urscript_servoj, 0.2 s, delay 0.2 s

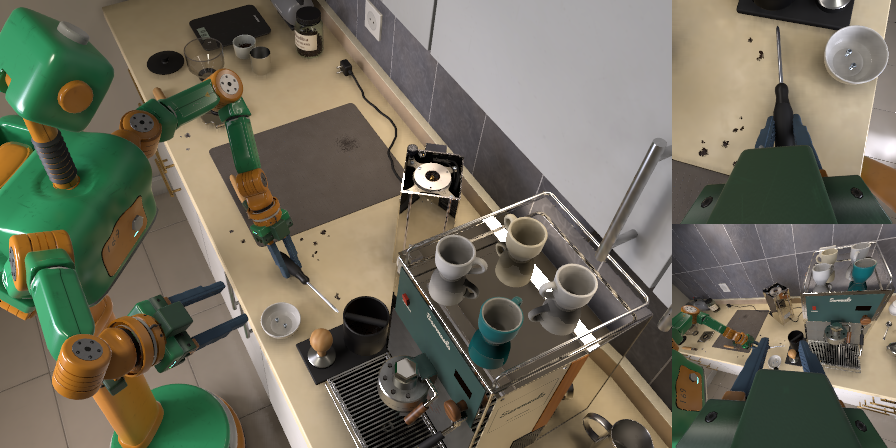R joints 149 4 132 59 -101 -111 -75, 421 -158 485, 31 80 -51, 81 -51 -30, 44. L joints 68 75 -113 119 -144 34 -136, 342 223 22, 41 -20 -89, -45 -89 -1, 23. Torso joints 937. Camera 716 -569 1262, -20 59 -78, 95 32 0
servoj([2.5955, 0.0684, 2.3075, 1.0333, -1.7547, -1.9369, -1.3155]) # right
rq_move(114) # right
servoj([1.1813, 1.3123, -1.9656, 2.0756, -2.5115, 0.5872, -2.3651]) # left
rq_move(181) # left
set_torso([0.937])

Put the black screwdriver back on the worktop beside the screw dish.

servoj([2.5940, 0.0693, 2.3081, 1.0309, -1.7542, -1.9366, -1.3144]) # right
servoj([1.1418, 1.2865, -1.9623, 2.0373, -2.5573, 0.5610, -2.3285]) # left
rq_move(254) # left
